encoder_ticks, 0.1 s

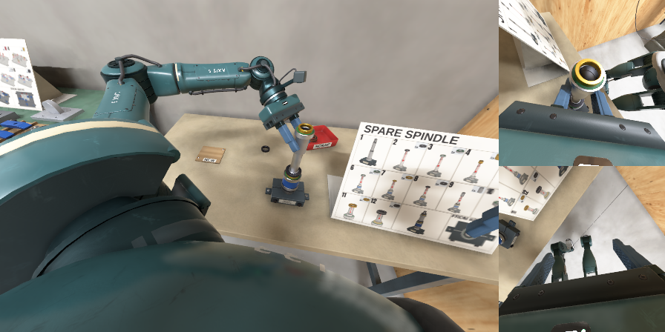R joints 110 44 -88 113 -70 98 -109, 387 -155 274, 0 0 -100, 0 -100 0, 110. L joints 98 72 -98 103 -39 68 -73, 421 215 231, -5 -78 -62, -100 7 -1, 34. Torso joints 336. Base. Head 46 46. Camera 85 58 504, 48 50 -72, 72 -69 0
3301,2546,1041,3336,1246,3164,809,110,3161,2864,935,3223,1603,2823,1215,34,336,0,0,2048,2572,2572

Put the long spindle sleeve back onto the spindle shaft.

3301,2546,1041,3336,1246,3164,809,110,3156,2866,934,3224,1603,2820,1209,1,336,0,0,2048,2572,2571
